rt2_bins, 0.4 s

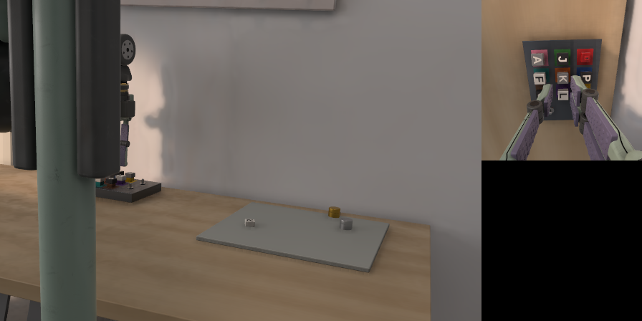R 809 257 799, 0 0 -100, 100 -7 0, 25. Base. Camera -241 -390 1027, 94 30 -18, 32 -95 6

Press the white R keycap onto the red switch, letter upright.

0 107 60 129 127 129 75 201 128 128 128
